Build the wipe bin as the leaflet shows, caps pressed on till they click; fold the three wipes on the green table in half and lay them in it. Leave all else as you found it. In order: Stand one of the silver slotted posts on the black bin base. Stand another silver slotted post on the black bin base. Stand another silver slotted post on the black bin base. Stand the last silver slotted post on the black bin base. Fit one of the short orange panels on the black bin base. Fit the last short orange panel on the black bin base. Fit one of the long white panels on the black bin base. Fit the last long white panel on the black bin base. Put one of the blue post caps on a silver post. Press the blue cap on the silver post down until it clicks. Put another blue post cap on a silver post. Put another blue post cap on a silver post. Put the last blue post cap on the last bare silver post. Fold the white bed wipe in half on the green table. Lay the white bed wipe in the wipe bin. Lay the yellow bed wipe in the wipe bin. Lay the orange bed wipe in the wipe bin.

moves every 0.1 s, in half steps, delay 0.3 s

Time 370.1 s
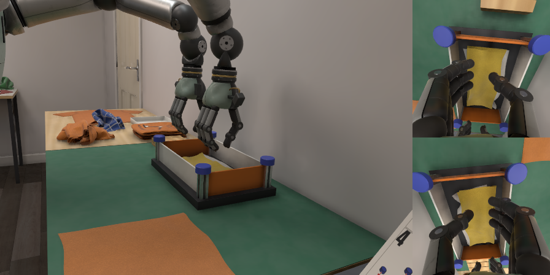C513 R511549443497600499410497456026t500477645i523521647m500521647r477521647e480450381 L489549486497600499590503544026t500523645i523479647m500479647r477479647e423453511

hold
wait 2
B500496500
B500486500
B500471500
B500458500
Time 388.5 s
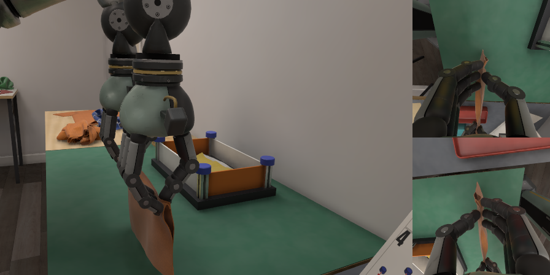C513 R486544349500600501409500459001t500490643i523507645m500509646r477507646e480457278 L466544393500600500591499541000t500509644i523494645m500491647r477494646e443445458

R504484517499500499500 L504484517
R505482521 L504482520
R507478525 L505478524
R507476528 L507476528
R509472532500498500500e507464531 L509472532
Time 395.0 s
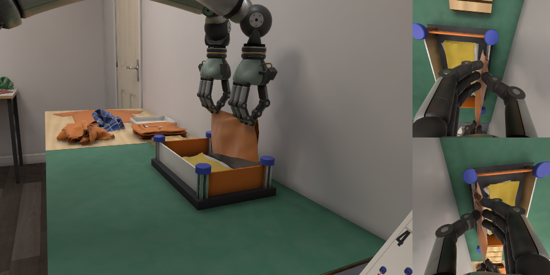C513 R530535452501600500410500456001t500490643i523507645m500509646r477507646e476456394 L508535496500600500590500544000t500509644i523494645m500491647r477494646e433446484

hold
R494502495 L497500497
R493504493500500503500 L494504497499500501500
R490508493 L491510495
R488514495499500504500 L488514495499500504500
R484520494 L486518495499500504500
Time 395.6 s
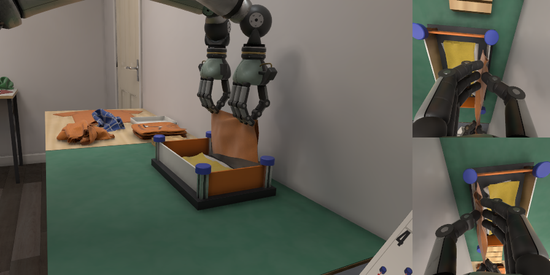C513 R530535452501600500410500456001t500490643i523507645m500509646r477507646e476455394 L508535496500600500590500544000t500509644i523494645m500491647r477494646e433446484

R481520494499500504500 L487520494499500504500
R480520490497500506500 L483520492499500504500
R478520488497500506500 L481520491499500504500
R478520488499500504500 L480518490497500506500
R480520487499500504500 L481518488
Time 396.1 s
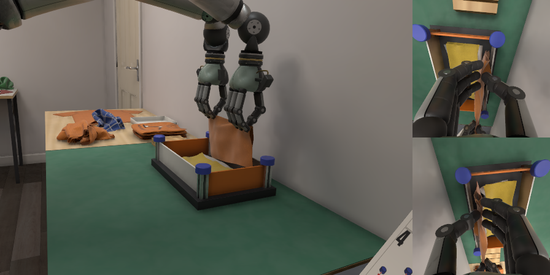C513 R527539452497600499410497456001t500490643i523507645m500509646r477507646e477457394 L506539495497600498590503544000t500509644i523494645m500491647r477494646e433448485

R481520485499500504500 L481520488497500503500
R480518487497500506500 L480520490497500506500
R480518487497500506500 L480518490497500506500
R478520488499500504500 L481518488497500506500
R480520487499500504500 L480518490
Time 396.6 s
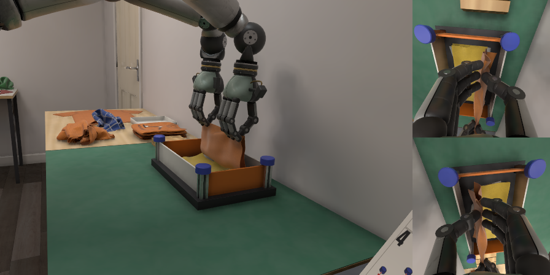C513 R522545449492600497410492456001t500490643i523507645m500509646r477507646e479458391 L501545493493600496590508544000t500509644i523494645m500491647r477494646e432450487

R480520487497500506500 L481518488499500504500
R478518488497500506500 L480520490497500506500
R478518488496500504500 L478520488497500506500
R480520487497500503500 L480518490496500504500
R480520487499500504500 L480518490496500504500
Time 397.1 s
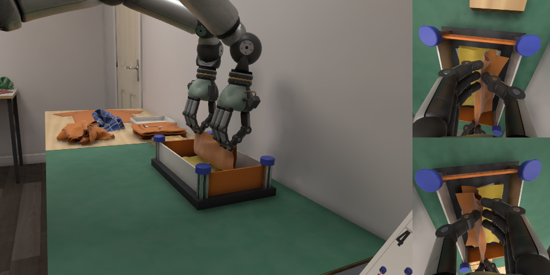C513 R517551447487599494411486457001t500490643i523507645m500509646r477507646e481460390 L496551490488599494589513544000t500509644i523494645m500491647r477494646e432452489

R480518487497500506500 L478518488497500506500
R480518487497500506500 L480518487497500506500
R480516487497500506500 L481518488497500506500
R480516487497500506500 L480518490497500506500
R478518488497500506500 L478516488499500504500
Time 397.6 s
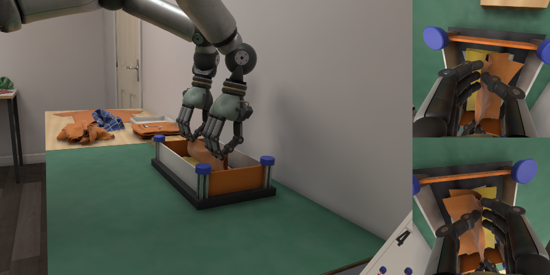C513 R512556444483598492412481457001t500490643i523507645m500509646r477507646e483462389 L491556488483598491588519543000t500509644i523494645m500491647r477494646e432455491

R478518488497500506500 L478516488497500506500
R478518488497500506500 L480518490497500506500
R480518487497500506500 L480518490497500506500
R481516488497500506500 L481514491497500506500
R482512490499500504500 L484512491
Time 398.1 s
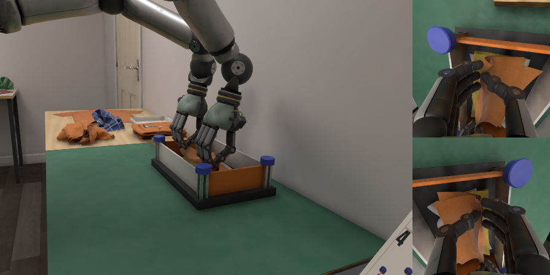C513 R507562442478597489413475458001t500490643i523507645m500509646r477507646e484464388 L486561485478597489587525543000t500509644i523494645m500491647r477494646e432458492

R487508491t500502500 L487510491500500503500
R493504493 L490504493
R496500496499500501500i500499500 L496500496499500501500
Rm500496499
Rt500502499r500499500
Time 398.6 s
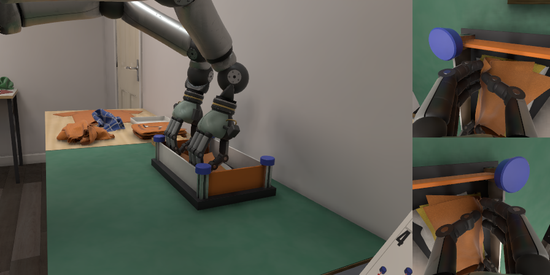C513 R502566440474596487414471458001t500490643i523507645m500509646r477507646e485466387 L481566483474596487586529542000t500509644i523494645m500491647r477494646e432460493

Rt500503499
Ri500499500
hold
hold
hold
R500498497
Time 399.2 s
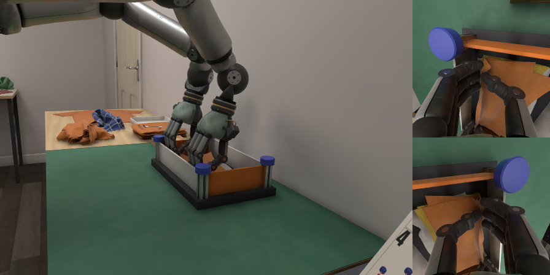C513 R502566440473595487414470458001t500490643i523507645m500509646r477506646e485467387 L481566483473595486586530542000t500509644i523494645m500491647r477494646e432461493

hold
hold
R497500497r500499500
R497498497 L499498499501500499500
R499496499501500499500 L501494499
R503490500503500497500m500495499 L503490500501500499500
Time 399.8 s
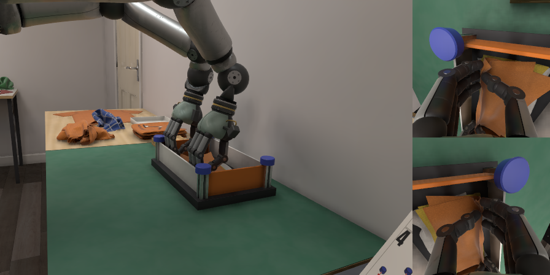C513 R502566440473595487414470458001t500490643i523506645m500509646r477506646e485467387 L481566483473595486586530542000t500509644i523494645m500491647r477494646e432461493

R506486500503500497500i500499500 L504486501503500497500
R508482500501500496500 L507482501501500496500
R510476501503500494500 L510476504503500494500
R513470504504500493500t500504499 L513470506504500493500
R516466506505502491500 L516464506505500491500
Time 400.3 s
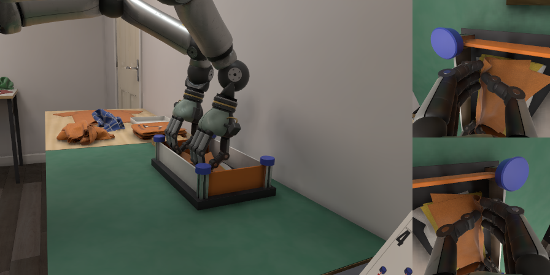C513 R503564440475596488414472458001t500490644i523506645m500509647r477505646e485466387 L482564483475596488586528542000t500509644i523494645m500491647r477494646e432460493

R517462508505500491500 L519460506505500491500
R517458505505500491500m500495498r500499499 L519456506505500491500
R517454505505500491500i500499500 L517454508505500491500
R514452505504500490500r500499500 L513452506505500491500
R512450505504500490500 L510450504505500491500
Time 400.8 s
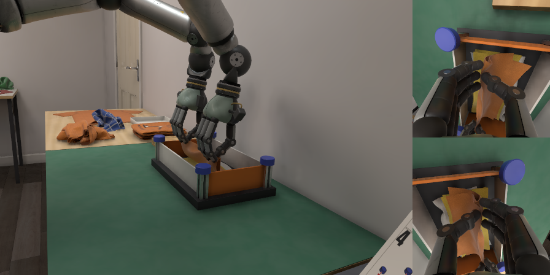C513 R508556443482598492412480457001t500490644i523506646m500509647r477505646e485460385 L487556486482598491588520543000t500509644i523494645m500491647r477494646e430454493

R509450502504500493500 L511450502504500493500
R508450500504500493500t500505498 L510450501504500493500
R507450498504500493500m500494498 L508450500504500493500
R507450498503500494500 L506448500503500494500
R506450500503500494500 L504450501503500494500
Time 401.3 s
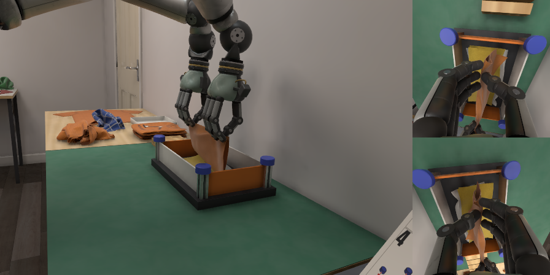C513 R512543445490599495411489457001t500490644i523505646m500509647r477505646e484452383 L491543488490599495589511544000t500509644i523494645m500491647r477494646e427447493

R504450498503500494500i500499500e486470495 L504448501503500494500
R501450496503500494500 L503450497503500494500e488472489
R497452489504500493500 L497450489504500493500
R486456482503500494500 L485456481503500494500
R479464473503500497500r500499500 L477464474501500496500
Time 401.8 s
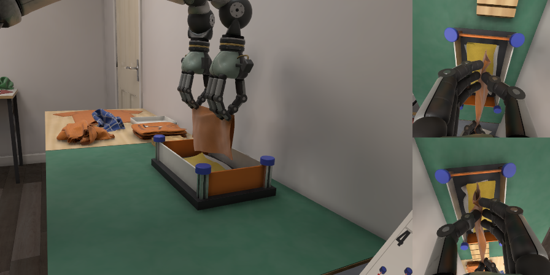C513 R515530445496600498410496456001t500490644i523505646m500509647r477505646e482444380 L494529489496600498590505544000t500509644i523494645m500491647r477494646e423440493

R470478468503500497500 L472478469503500497500
R466488463 L466488463
R464494462 L463494464
R464498462 L463496464
R461500462 L463500464
